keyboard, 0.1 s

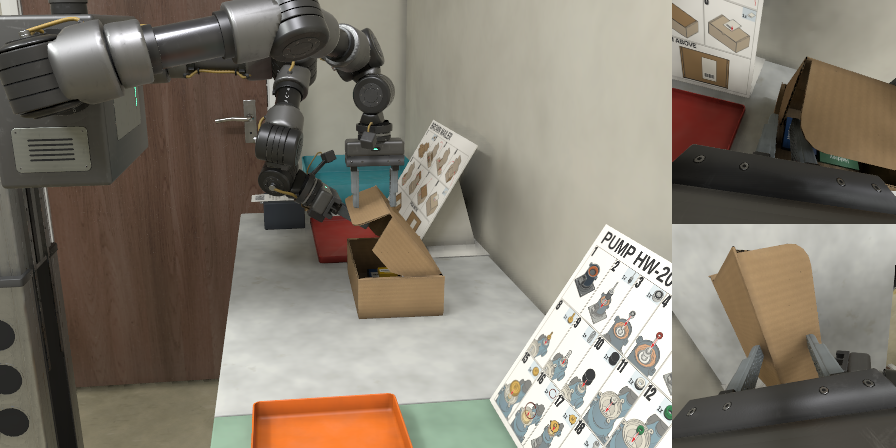R 71 339 1301, 0 100 -1, -100 0 -5, 61. L 51 412 1409, 84 53 7, 11 -4 -99, 18. Base. Camera 536, 0 28 96, 100 2 0

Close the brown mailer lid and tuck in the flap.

R> l1 x1 L> a4 f4 s1
